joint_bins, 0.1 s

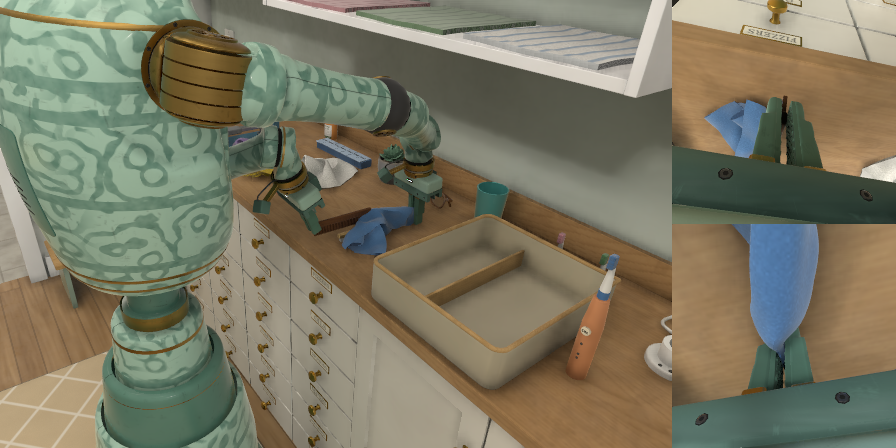R joints 82 2 -120 38 -95 67 -161, 595 -98 14, 9 0 -100, 0 100 0, 4. L joints 22 -6 -66 105 46 -141 116, 323 -69 62, 40 2 -92, 2 100 3, 7. Torso joints 389. Base. Camera -200 -851 600, 52 70 -49, 81 -58 3

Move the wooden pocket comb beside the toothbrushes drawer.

128 128 128 128 128 128 128 9 127 131 130 134 132 125 123 11 128 128 128 128
